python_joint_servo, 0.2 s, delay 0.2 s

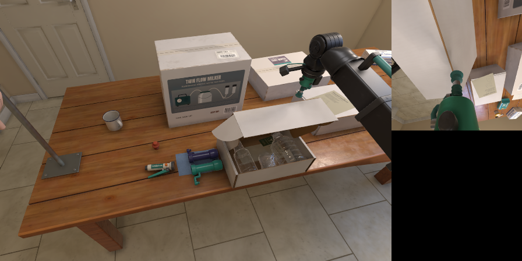R joints -3 102 109 102 0 -98 -87, 737 42 357, 7 0 -100, 100 0 7, 40. Torso joints 661. Camera 232 538 831, 66 -14 -74, -22 -98 -1
arm.servo_j([-0.061, 1.787, 0.109, 0.102, -0.002, -1.715, -1.510])
arm.gripper.move(0.040)
torso.move(0.661)

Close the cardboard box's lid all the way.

arm.servo_j([-0.144, 1.792, 0.097, 0.090, -0.007, -1.723, -1.427])
